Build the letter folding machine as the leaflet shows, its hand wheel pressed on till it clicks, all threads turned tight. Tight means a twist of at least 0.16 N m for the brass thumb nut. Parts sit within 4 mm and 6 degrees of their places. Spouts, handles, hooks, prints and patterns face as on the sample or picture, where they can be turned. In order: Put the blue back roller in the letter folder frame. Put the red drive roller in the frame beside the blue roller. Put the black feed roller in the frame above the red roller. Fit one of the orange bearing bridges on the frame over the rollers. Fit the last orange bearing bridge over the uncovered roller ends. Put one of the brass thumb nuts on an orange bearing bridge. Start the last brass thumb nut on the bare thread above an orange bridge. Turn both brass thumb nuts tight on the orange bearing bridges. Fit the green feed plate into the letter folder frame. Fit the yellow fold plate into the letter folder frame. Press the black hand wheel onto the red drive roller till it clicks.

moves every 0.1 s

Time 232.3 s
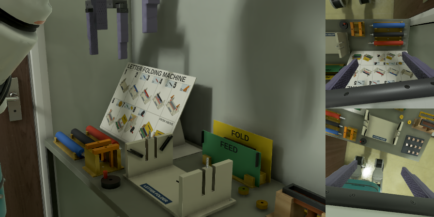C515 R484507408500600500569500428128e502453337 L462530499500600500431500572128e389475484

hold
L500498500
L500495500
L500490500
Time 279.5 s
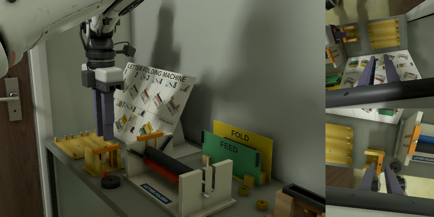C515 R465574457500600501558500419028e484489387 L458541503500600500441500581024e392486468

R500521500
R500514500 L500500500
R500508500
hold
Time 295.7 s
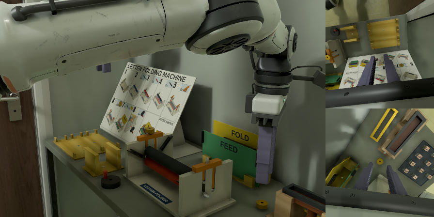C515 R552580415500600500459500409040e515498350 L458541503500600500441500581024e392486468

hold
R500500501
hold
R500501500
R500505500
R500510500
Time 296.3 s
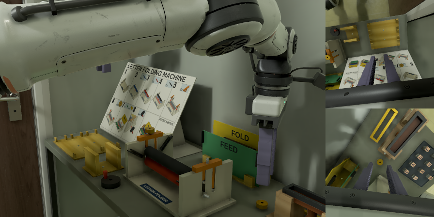C515 R552581415500600500459500409040e516499351 L458541503500600500441500581024e392486468

R499518500
R499526500
R500527500
R500524501
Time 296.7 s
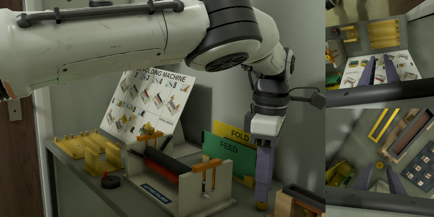C515 R552591415500600500459500409040e516504352 L458541503500600500441500581024e392486468

R500517500
R500511500500501500500
R500505500
hold
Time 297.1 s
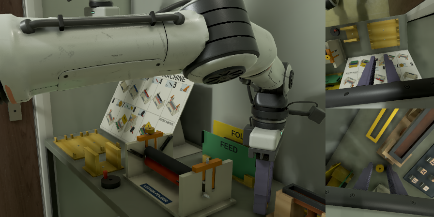C515 R552596415500600500459500409040e516507353 L458541503500600500441500581024e392486468

R500500500
hold
R500500500500500500473
hold
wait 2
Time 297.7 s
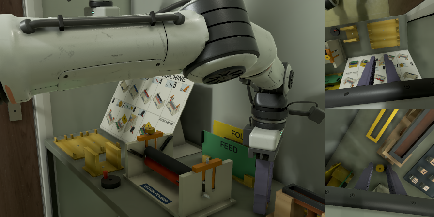C515 R552597415500600500459500409038e516507353 L458541503500600500441500581024e392486468

hold
hold
R500499500
R500494500
R500486500
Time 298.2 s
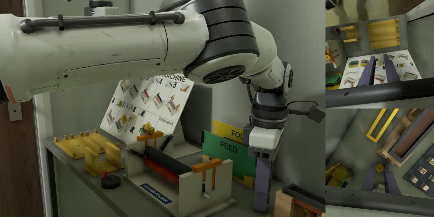C515 R552596415500600500459500409021e516506353 L458541503500600500441500581024e392486468

R500473500500499500500
R498462499500497500500
R494453499500494501500e498473493
R489450499499491501500
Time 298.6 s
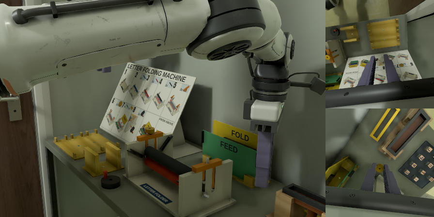C515 R551580415500600501463501407021e516498349 L458541503500600500441500581024e393486468

R484452499499487500500
R481458499500484500500
R480470498500483500500
R479482499500483501500
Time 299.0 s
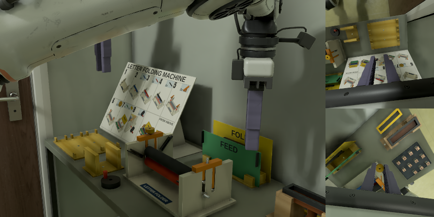C515 R543562414501600500485501401021e515488345 L458541503500600500441500581024e393486468

R479490499499482501500
R479495498499482500500
R478498498500482500500
R478500498500482501500
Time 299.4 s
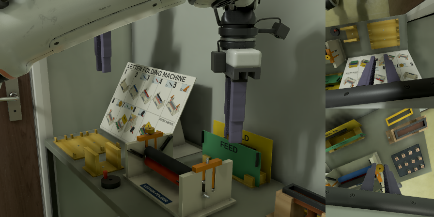C515 R535559414501600500509500400021e515485341 L458541503500600500441500581024e393486468

R479501499500482501500
R480501499500482500500
R482507499500484500500e500498496
R486513499500488501500
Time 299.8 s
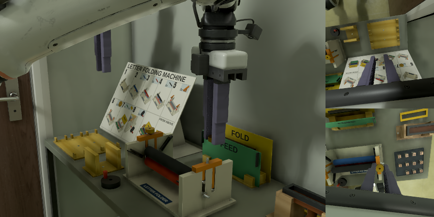C515 R525561413500600500538500408021e515485339 L458541503500600500441500581024e393486468

R492516499500494501500
R497514500
R500508500500500500500
R500503500
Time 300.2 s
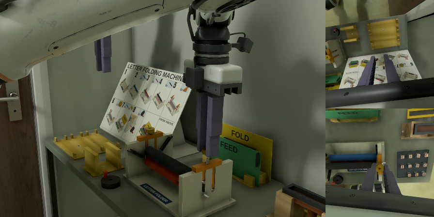C515 R523566413500600500544500410021e516487339 L458541503500600500441500581024e392486468

hold
hold
R500502500
R500504500
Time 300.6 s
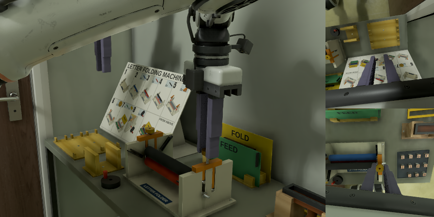C515 R523567413500600500544500410021e516487339 L458541503500600500441500581024e392486468

R500506500
R500506500
R500505499
R500504499
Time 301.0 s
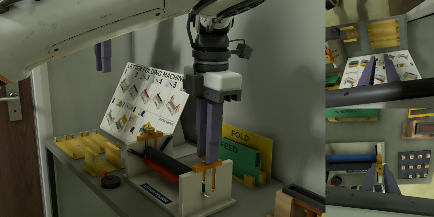C515 R523569413500600500543500410021e516488339 L458541503500600500441500581024e392486468

R500503500
hold
R500500500
hold
L501500499500500500515
L504501495500498500500
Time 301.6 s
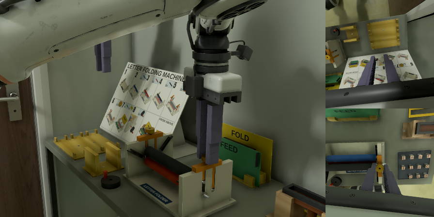C515 R523570413500600500543500410021e516488339 L458541503500600500441500581024e393486468

L508503489500496500500
L515506479500494500500
L522508470500491500500
L527509462500488500500
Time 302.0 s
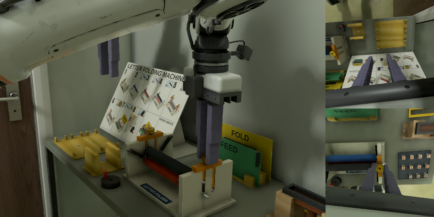C515 R523570413500600500543500410021e516488339 L463543496500600500436500577039e395486466

L530510459500487500500e518500486
L530511458500487500500e521499483
L530510458500487499500e523501482
L530510458499487499500e525505480
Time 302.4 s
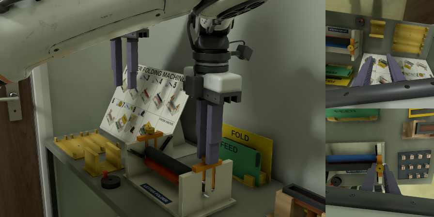C515 R523570413500600500543500410021e516488339 L477547476500600501420499561039e404486459

L530511459499487500500e526507475
L528510461500488500500
L525508466500490499500
L518506476500492499500
